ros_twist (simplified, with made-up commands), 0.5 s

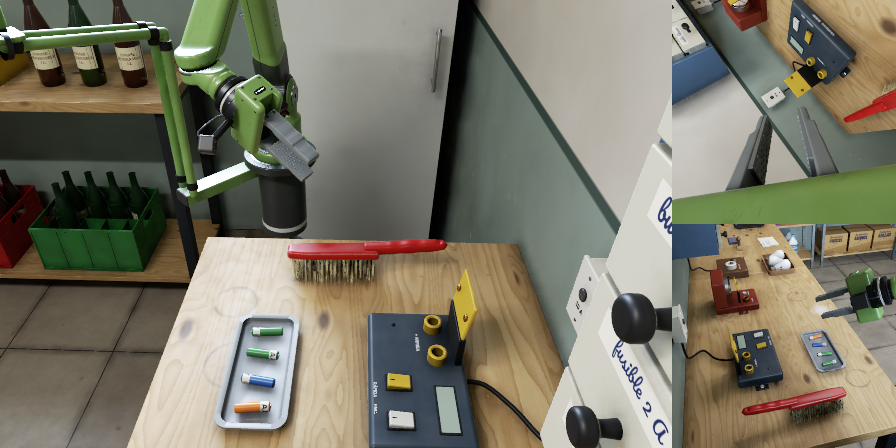R 396 -235 276, 88 16 -46, -48 12 -87, 33. Camera 896 -649 654, -59 55 -59, 68 73 0

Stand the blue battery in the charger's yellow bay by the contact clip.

twist: {linear: {x: 0.055, y: -0.171, z: -0.198}, angular: {x: 1.17, y: 0.74, z: -0.26}}
gripper: {position: 0.022}
